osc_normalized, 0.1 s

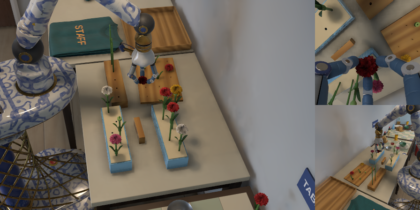R 411 -235 207, 0 0 -100, 100 3 0, 35, tips 0 -25 146, 22 12 146, -22 13 146. Base. Camera -184 -1195 1225, 40 57 -72, 84 -54 4

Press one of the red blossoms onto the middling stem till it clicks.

[-0.109, -0.091, 0.048, 0.006, 0.002, -0.024, 0.72, 0.000, 0.000, 0.000, 0.000, 0.000, 0.000, 0.000, 0.000, 0.000, 0.000, 0.000, 0.000]
